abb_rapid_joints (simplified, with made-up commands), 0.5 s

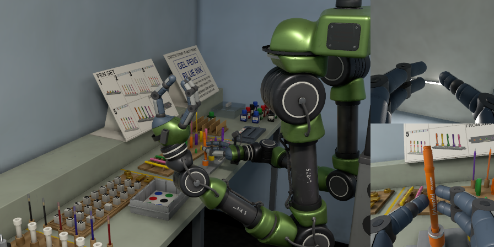R joints 19 -15 112 87 -66 8, 563 -217 947, 99 12 0, 12 -99 -1, 8, tips 0 -12 145, 12 12 147, -12 12 147. L joints 39 -17 142 -18 29 42, 277 387 1348, -22 2 98, 95 23 21, 16, tips 0 17 145, 12 -16 146, -12 -16 147. Torso joints 575. Base. Camera -247 1141 1545, 53 -79 -30, -83 -56 0
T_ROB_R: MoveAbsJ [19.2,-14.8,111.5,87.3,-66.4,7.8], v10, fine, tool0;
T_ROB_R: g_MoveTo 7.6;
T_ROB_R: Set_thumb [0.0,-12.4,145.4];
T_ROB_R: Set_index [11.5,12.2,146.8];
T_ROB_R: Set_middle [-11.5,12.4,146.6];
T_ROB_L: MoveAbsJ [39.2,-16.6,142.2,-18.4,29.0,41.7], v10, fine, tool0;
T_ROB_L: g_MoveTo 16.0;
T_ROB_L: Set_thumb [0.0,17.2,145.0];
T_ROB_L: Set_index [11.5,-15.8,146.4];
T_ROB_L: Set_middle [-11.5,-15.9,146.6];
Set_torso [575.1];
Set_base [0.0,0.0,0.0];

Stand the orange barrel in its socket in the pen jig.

T_ROB_R: MoveAbsJ [19.3,-14.8,111.7,87.2,-66.5,7.9], v10, fine, tool0;
T_ROB_R: g_MoveTo 0.0;
T_ROB_R: Set_thumb [0.0,-10.0,144.2];
T_ROB_R: Set_index [11.5,9.4,145.3];
T_ROB_R: Set_middle [-11.5,10.4,145.9];
T_ROB_L: Set_thumb [0.0,17.4,145.1];
T_ROB_L: Set_index [11.5,-16.1,146.5];
T_ROB_L: Set_middle [-11.5,-16.1,146.7];
